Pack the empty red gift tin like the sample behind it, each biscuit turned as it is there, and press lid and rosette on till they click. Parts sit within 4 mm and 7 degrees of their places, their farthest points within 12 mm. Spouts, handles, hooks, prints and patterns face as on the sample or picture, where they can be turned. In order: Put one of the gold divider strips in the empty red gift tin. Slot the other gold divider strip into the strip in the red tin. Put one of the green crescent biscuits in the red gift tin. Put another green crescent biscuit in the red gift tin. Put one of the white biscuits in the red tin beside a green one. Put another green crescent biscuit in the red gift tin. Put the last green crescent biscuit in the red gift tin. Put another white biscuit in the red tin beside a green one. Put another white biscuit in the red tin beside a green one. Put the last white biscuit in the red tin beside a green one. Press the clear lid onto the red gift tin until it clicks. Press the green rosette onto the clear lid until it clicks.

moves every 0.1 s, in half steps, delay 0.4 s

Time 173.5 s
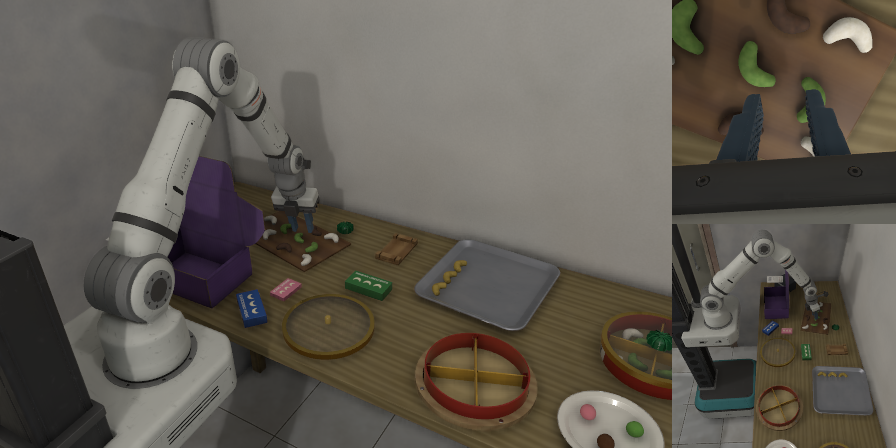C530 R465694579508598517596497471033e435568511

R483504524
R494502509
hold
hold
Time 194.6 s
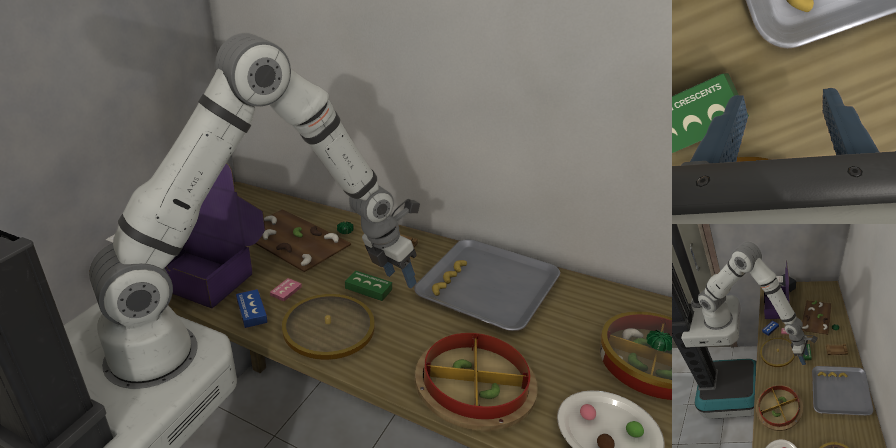C530 R524689512528594516563494423058e461558475

R423504603508496504500
R422504602508496504500
R419504601508496504500
R418504600506494505500
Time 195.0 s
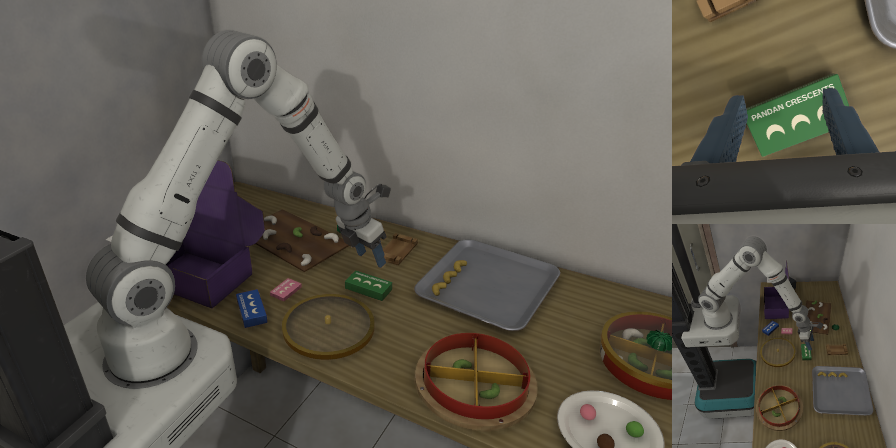C530 R507690537524595522566501425058e453559488

R418504600505494507500
R417506598501496509500
R414506595498496511500
R412508591493496512500
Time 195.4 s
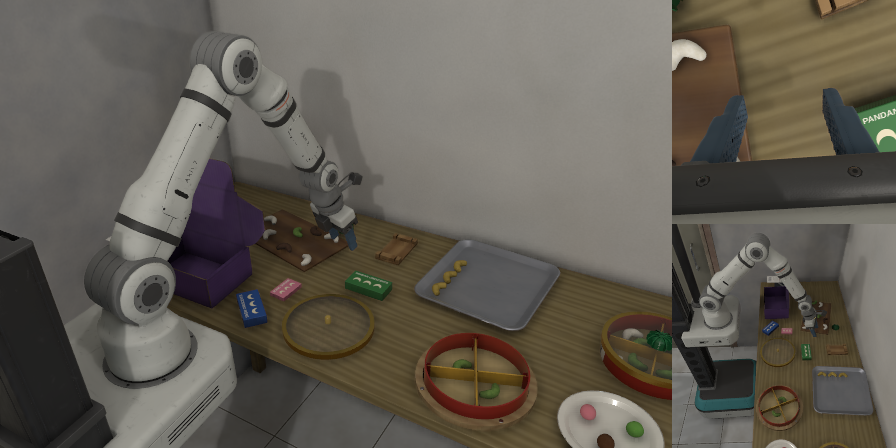C530 R493691556521594527568506427058e447561496

R411508590489496512500
R410508588482496512500
R410508585477496513500
R412510580476496511500
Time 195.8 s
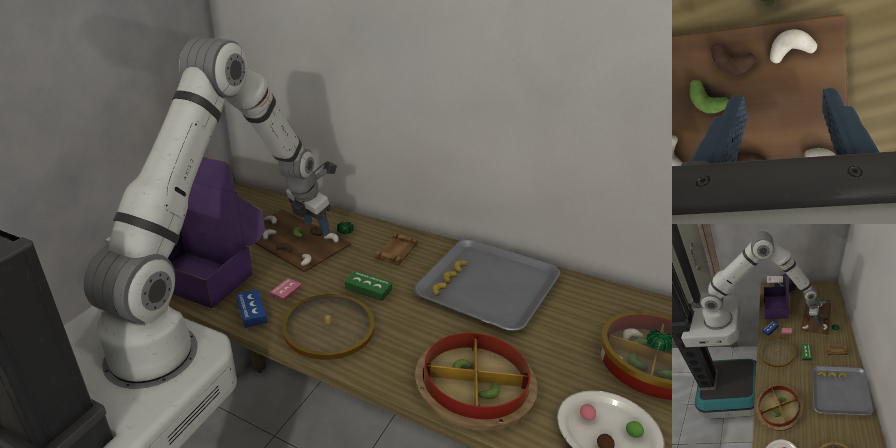C530 R473692578514595527570510429058e437567509

R419510572478496510500
R435510557481498508500
R454508539485498506500
R475504520
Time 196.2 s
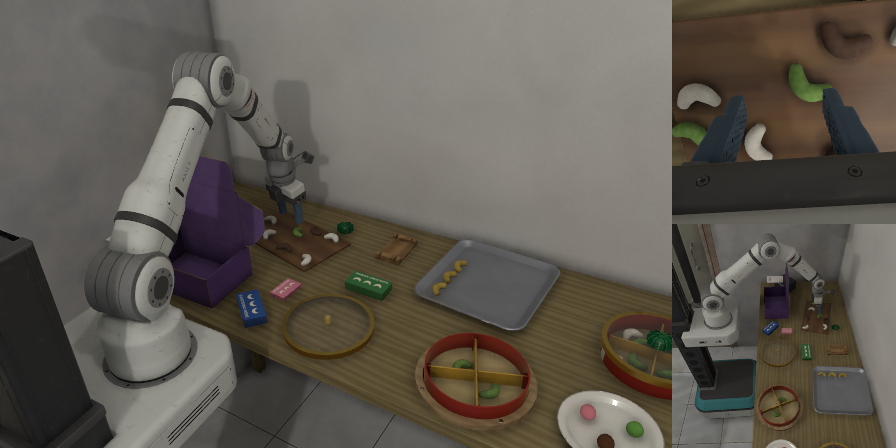C530 R455694596505599514571506430058e429578521

R490500507498500501500
hold
hold
R504514502500498500500
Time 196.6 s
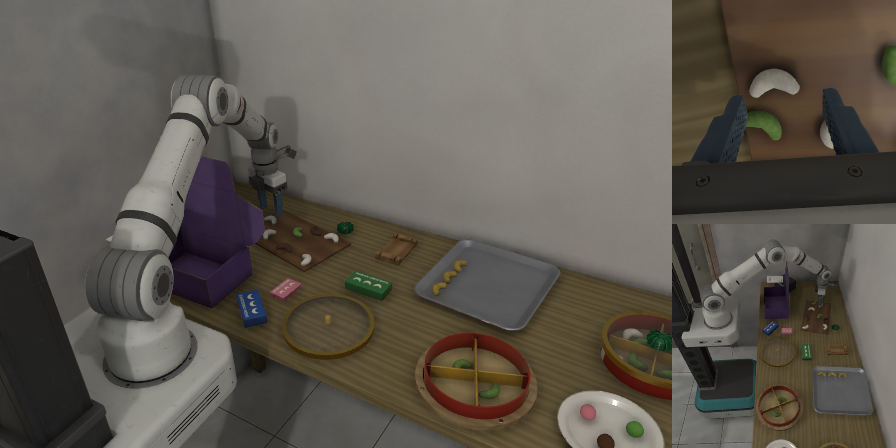C530 R442696607500600501572500430058e425589529

R504530502500496500500
R504534502500496500500
R503528501
R502522499500498500500
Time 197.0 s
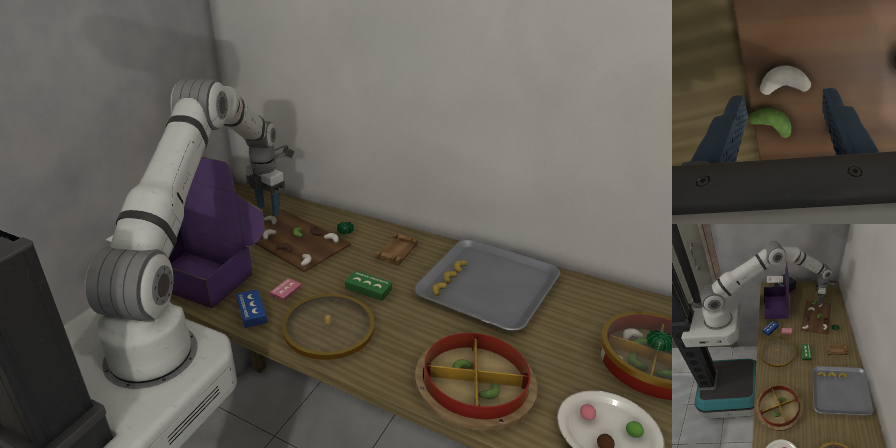C530 R442696607500600501572500430058e425589529

R499522498
R500514500
hold
R500498500
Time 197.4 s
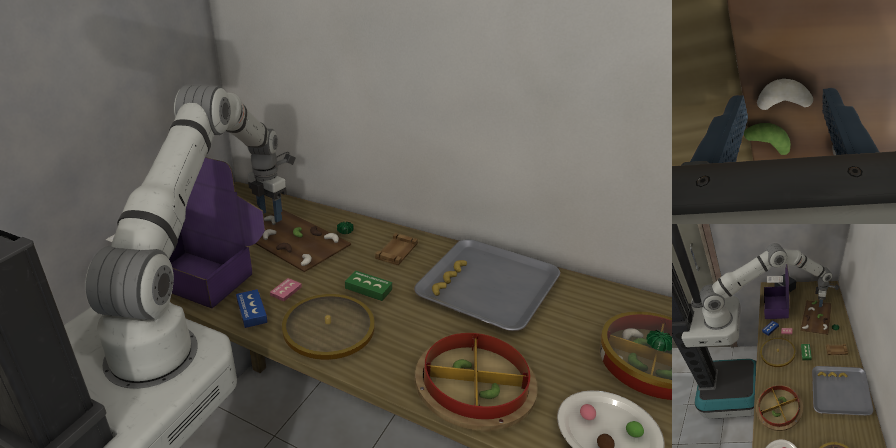C530 R443702608500600500573500432058e426593531

R500500500500500500497
hold
hold
R499498498500500500497
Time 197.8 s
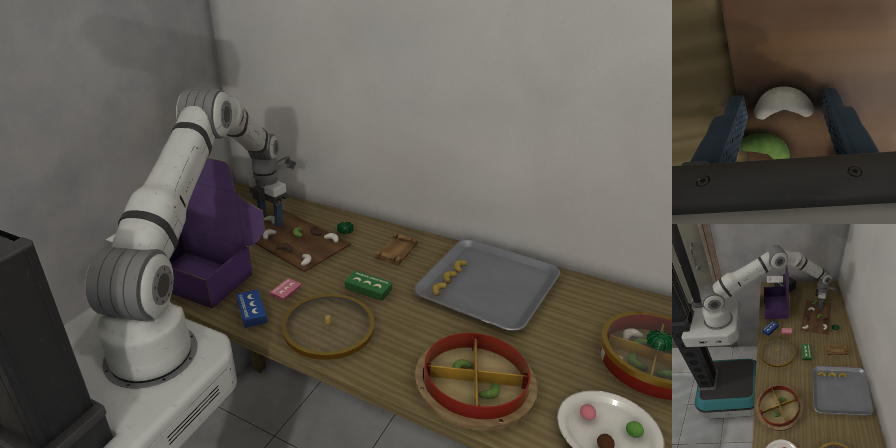C530 R443705608500600500574500432058e426595532

hold
R500498500500500500497
R500500500
R500500500500500500497
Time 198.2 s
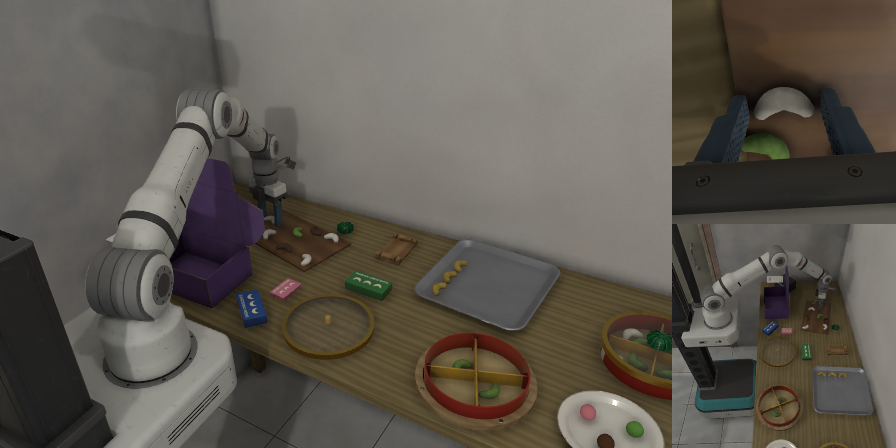C530 R443706608500600500574500432052e426595532

hold
hold
hold
hold
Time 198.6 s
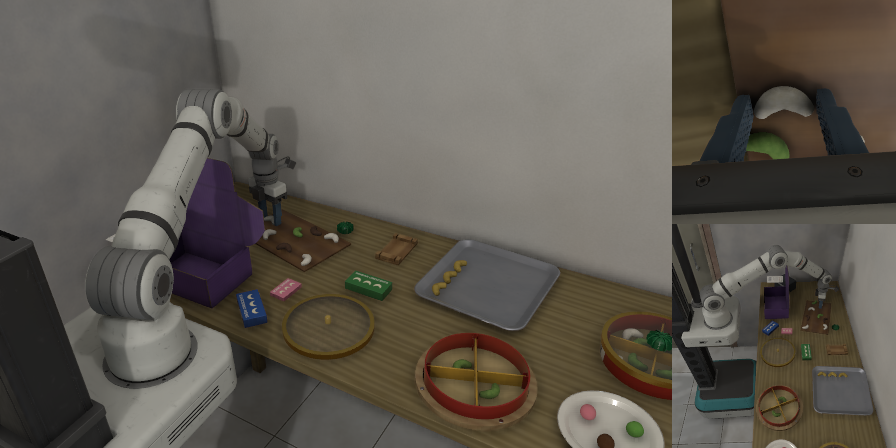C530 R443705608500600500574500432046e426595532

R500476500
R502456496
R511446485504496499500
R524456467508490497500
R543464446514482495500
R557470425516478492500
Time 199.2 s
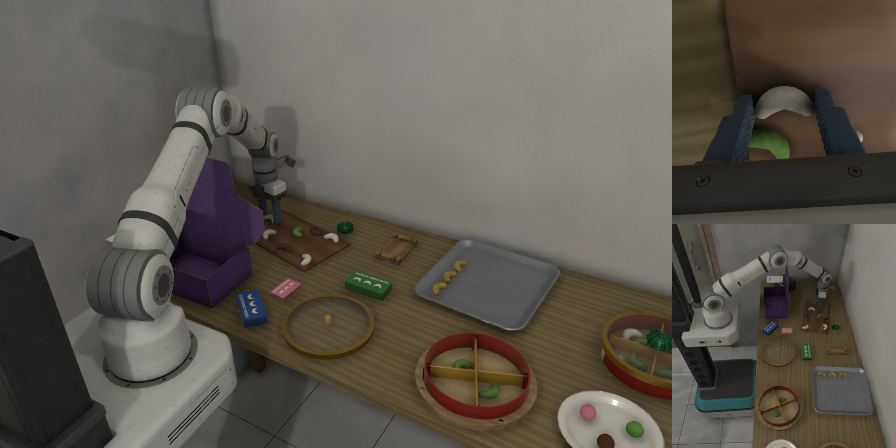C530 R443701608500600500574500432046e426592531

R569478409515476490500
R574484403514474488500
R577490399509474489500
R575492398507474488500
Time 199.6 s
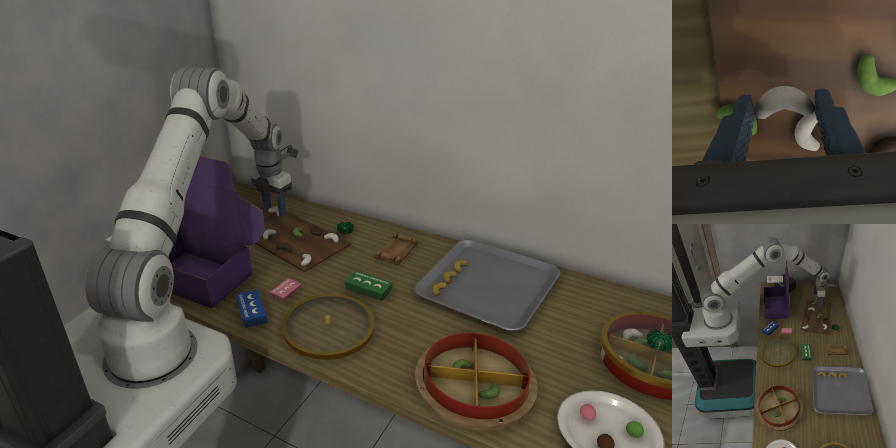C530 R451693597503600509581503441046e429578521

R575494398501474487500
R575496398497474488500
R575498398493474490500
R574500396494474492500
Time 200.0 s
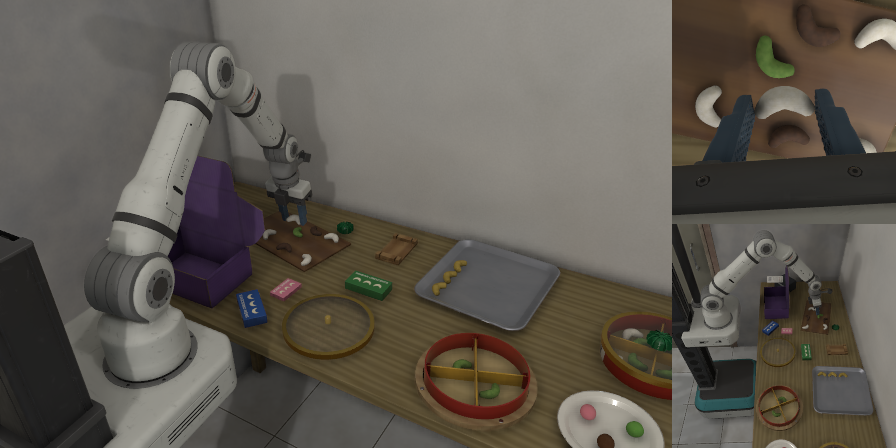C530 R464691579507598517590502455046e434567511

R574500396493474490500
R574500396492476491500
R574502396492476491500
R574502396492474491500
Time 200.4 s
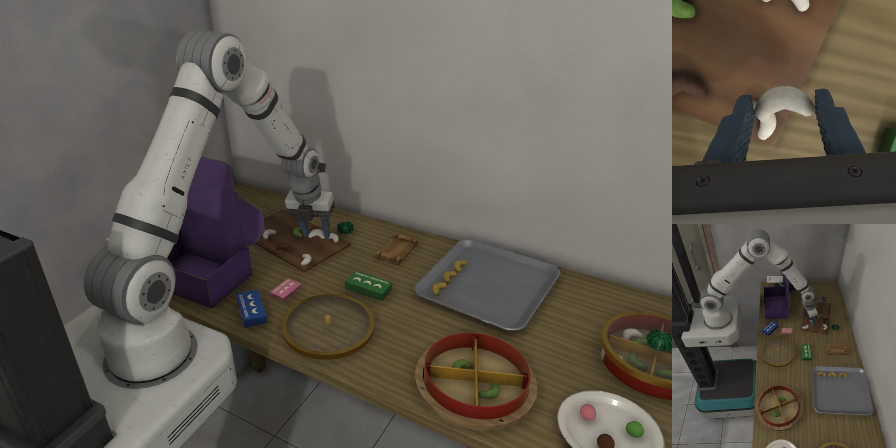C530 R480690558511598518596494473046e441561500

R574502396492474491500
R574502396490474492500
R574504396490474492500
R574504396490474492500
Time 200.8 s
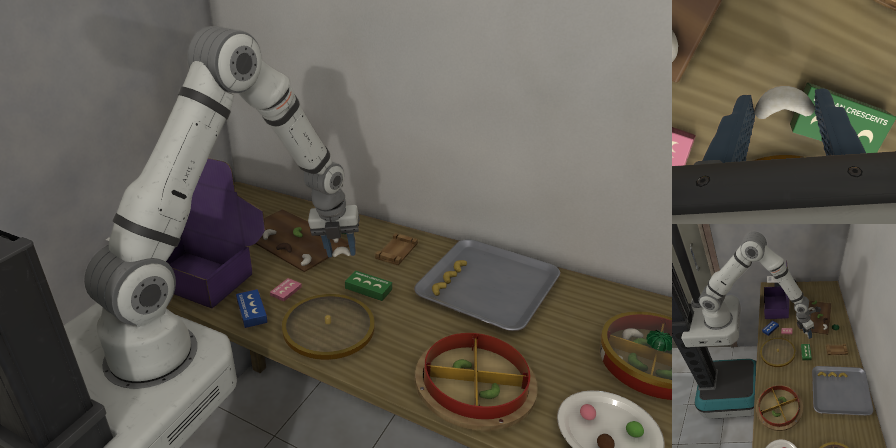C530 R497691534514598515599487494046e451557487

R574504396488474493500
R574504396487474495500
R573506394487474499500
R573506394488474503500
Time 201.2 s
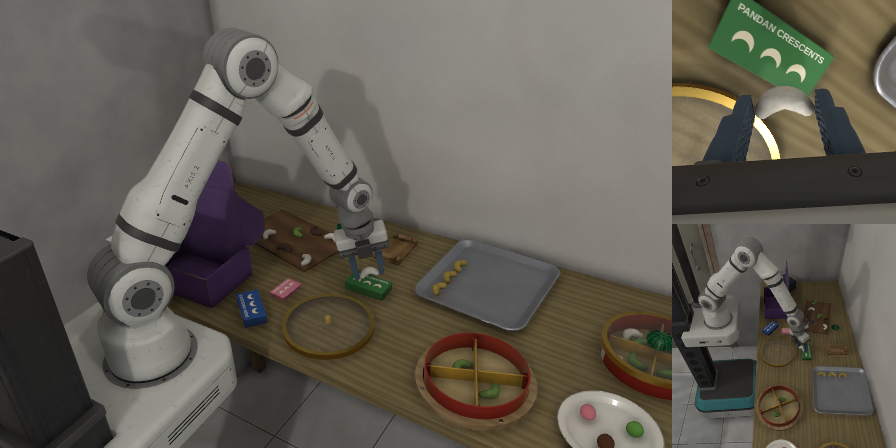C530 R512691512516598512597482514046e459557476

R572506396487474506500
R570506397488474511500
R565508400490474514500
R561508408491476516500
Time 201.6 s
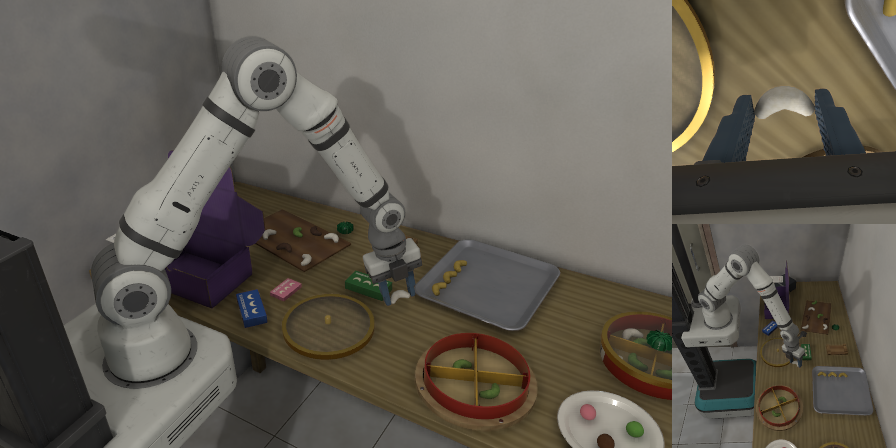C530 R526692493516598507593483531046e465558469

R547510427493482512500
R534508447496486508500
R517504472498492504500
hold
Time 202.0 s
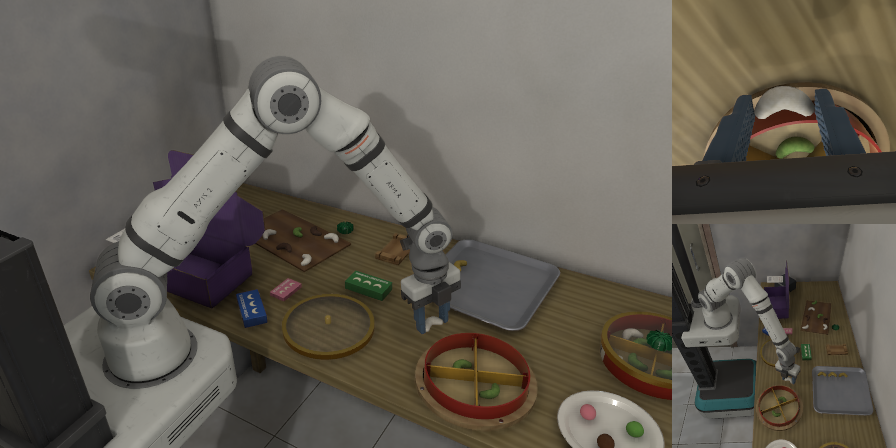C530 R541694469504600502586495551046e477566456

R500500500
hold
R500504500
R497520499
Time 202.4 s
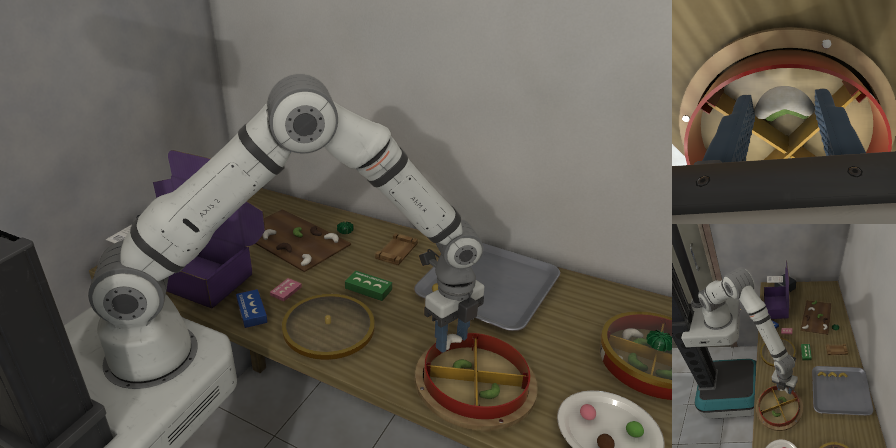C530 R546695462500600500582500557046e481569453

R494538499
R497544499
R500540500500502500500
R500532500
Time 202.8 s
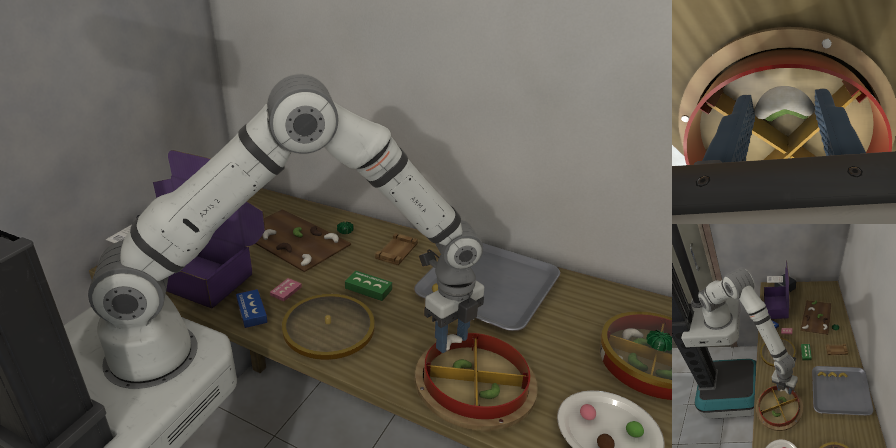C530 R546696462501600500583499556046e481569453

R500524500500500500508
hold
hold
hold
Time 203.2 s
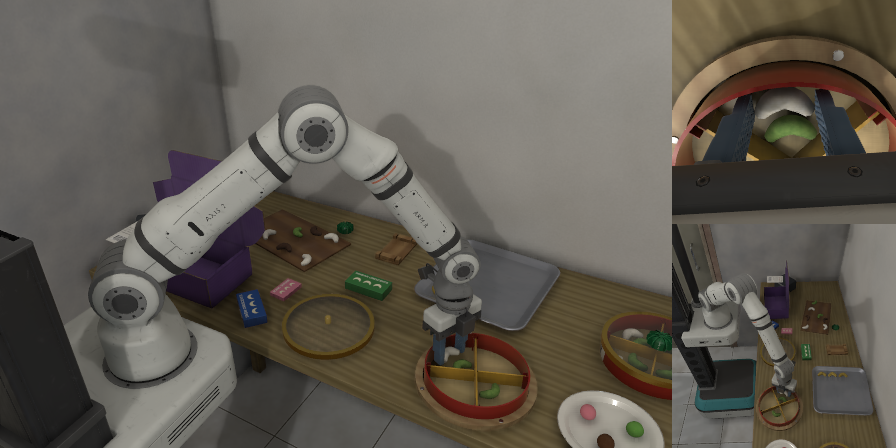C530 R545705462500600500583500556046e486575454

R500494500
R500470500
R498442501
R496426508501502494500
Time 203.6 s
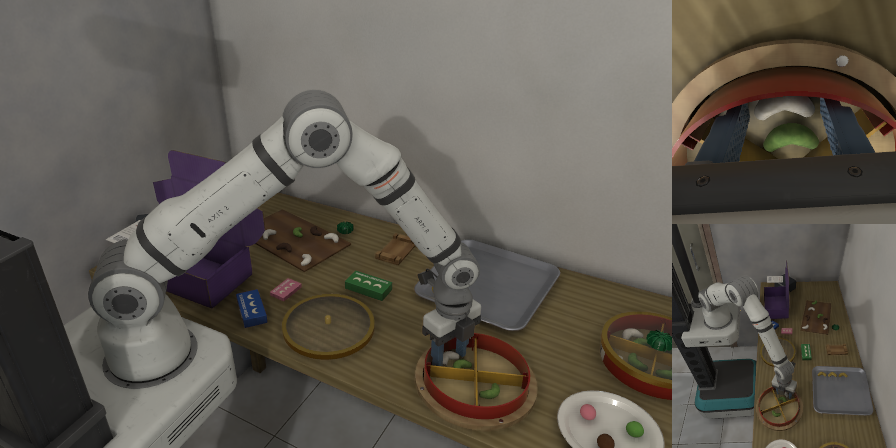C530 R545707462500600500583500556054e486576454

R491430518502504489500
R479442541505506479500
R465454565508506473500
R450464590511508470500
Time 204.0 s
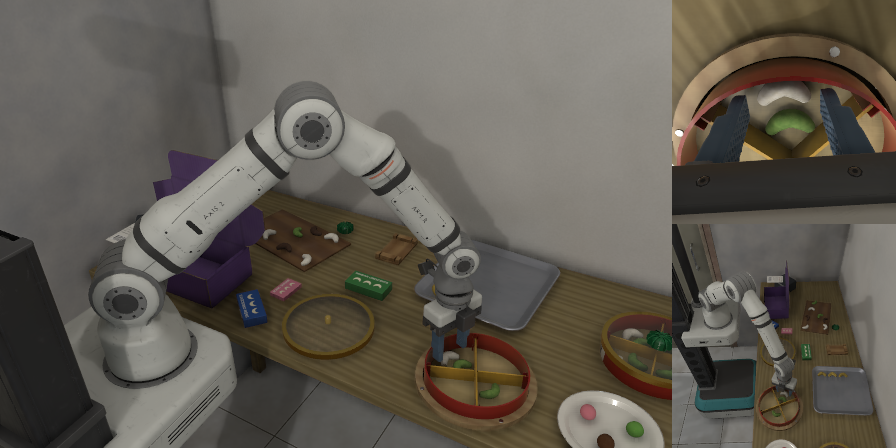C530 R545699462501600500583499556054e484572453

R441474605514510474497
R436486612516510482500
R431492612517508489496
R430496613515508497500
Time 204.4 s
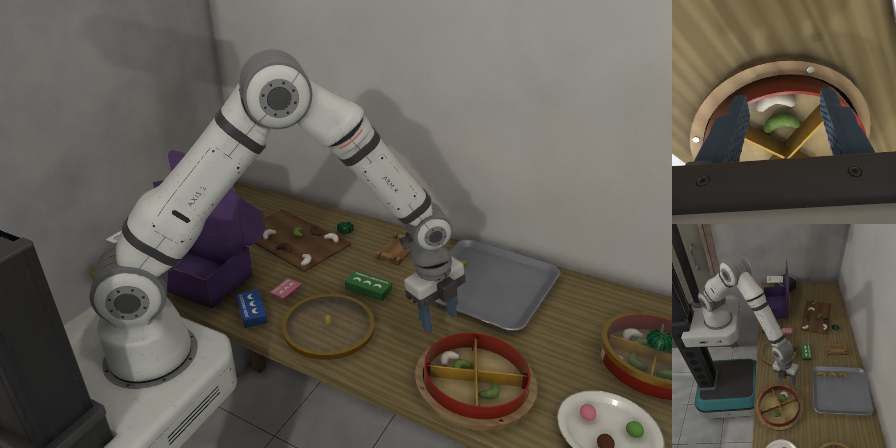C530 R538687475520598505584481551054e468558458

R428498614514508503497
R427502613513508508500
R426504611511508509497
R425506614511508509500
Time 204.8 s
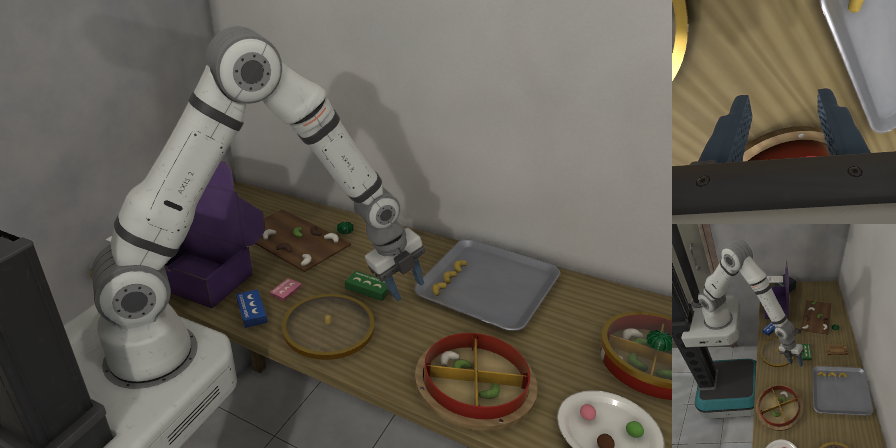C530 R526684496530595513584468544050e460553464

R426506616511508509497
R427508613511508509500
R427508613511508509497
R427510613511508509500
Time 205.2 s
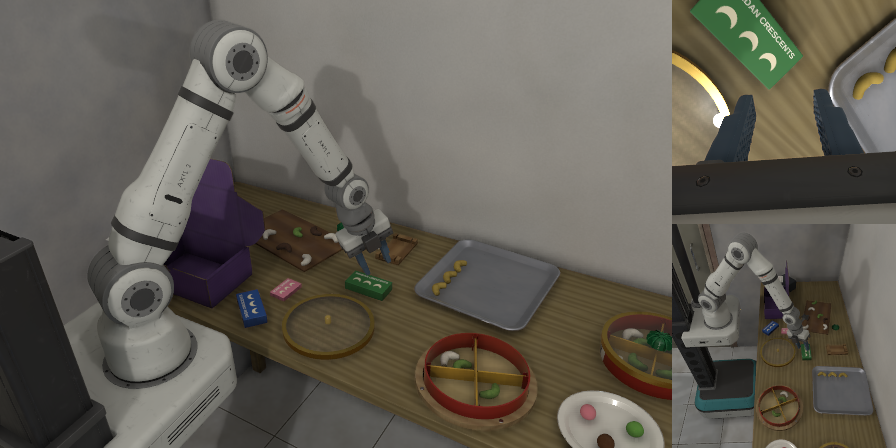C530 R509685522526594520588468535044e452553477

R427512613510508510497
R427514613505508511500
R426514611500508514497
R423516608491510518500
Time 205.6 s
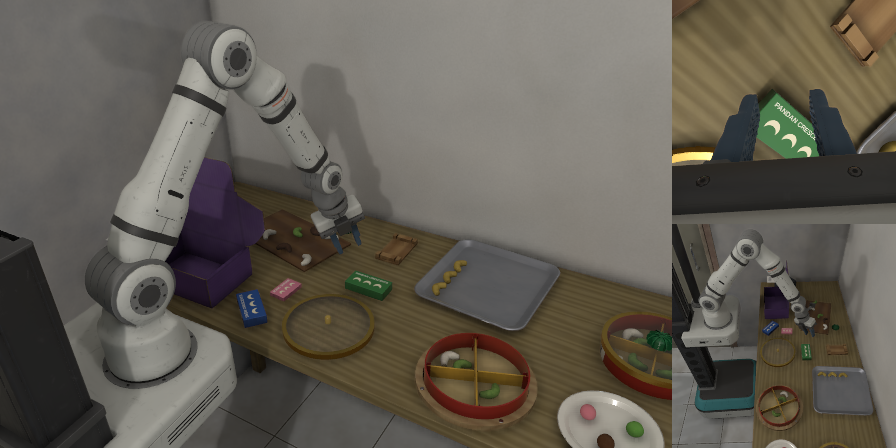C530 R496686542522594525592471528038e447555486

R423520603483510521500
R427524598476508521500
R433526589473508521500
R446524570477508516500
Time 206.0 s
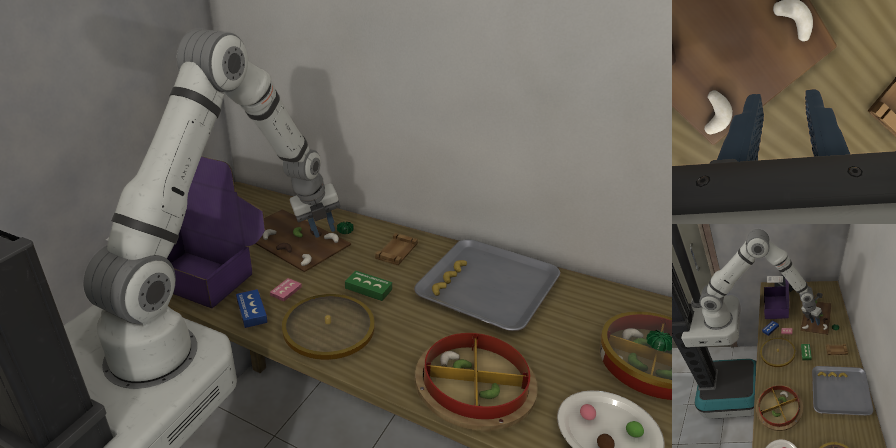C530 R479690568514596524596481520032e440562502

R462520548481506511500
R480512524
hold
R500500500500500500500
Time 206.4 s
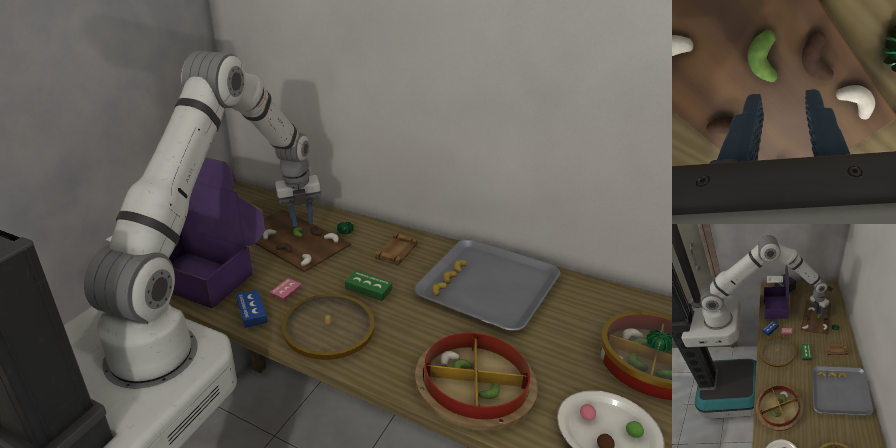C530 R466694585503600507599496517032e437573514

hold
R502500499
hold
hold
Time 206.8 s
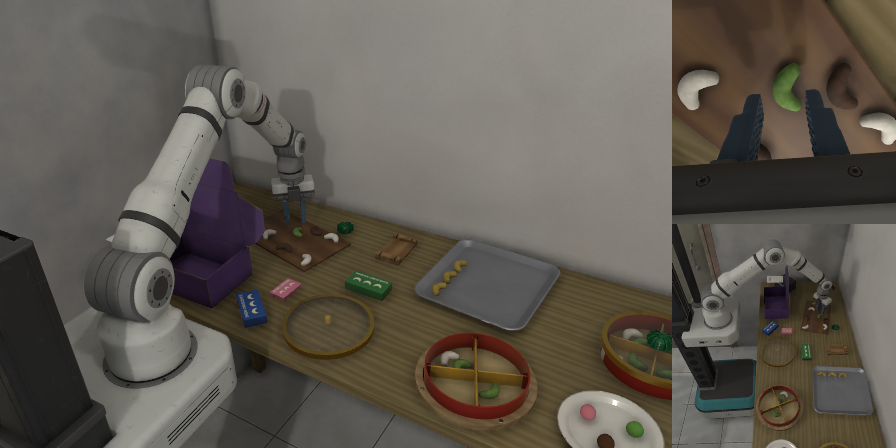C530 R462697590500600500599500515032e436580521

hold
hold
R501498497
hold
